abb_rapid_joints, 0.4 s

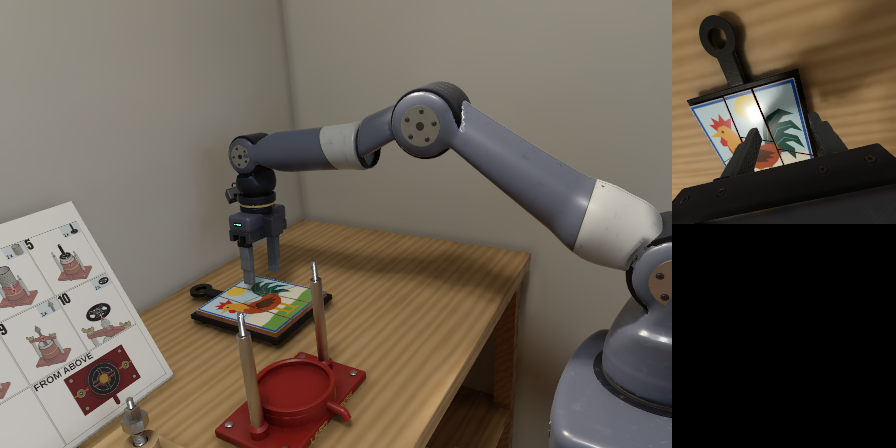R joints -6 66 30 6 84 1, 708 89 55, -1 10 -99, 8 -99 -10, 62. Torso joints 471. Base. Camera 56 717 476, 56 -75 -35, -82 -57 -8
MoveAbsJ [-5.8,65.8,30.1,5.8,83.9,0.6], vmax, fine, tool0;
g_MoveTo 62.5;
Set_torso [471.2];
Set_base [0.0,0.0,0.0];

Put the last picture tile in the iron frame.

MoveAbsJ [-5.7,57.6,33.9,5.8,88.3,1.0], vmax, fine, tool0;
g_MoveTo 89.5;
Set_base [0.1,-0.1,0.0];
